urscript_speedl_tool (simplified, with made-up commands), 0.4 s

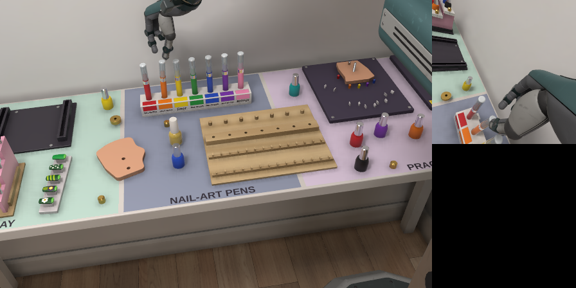R -148 520 865, -12 98 -12, -70 0 72, 11, tips 15 29 124, 16 65 125, 6 44 75. Base. Camera 674, -3 68 73, 100 5 0

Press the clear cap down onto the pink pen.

speedl(in_tool([0.000, 0.001, 0.005, 0.00, 0.00, 0.00]), a=5)
rq_move(224)
set_thumb([0.000, 0.000, 0.000])
set_index([0.000, 0.000, 0.000])
set_middle([0.000, 0.000, 0.000])
set_base([0.000, 0.000, 0.000])
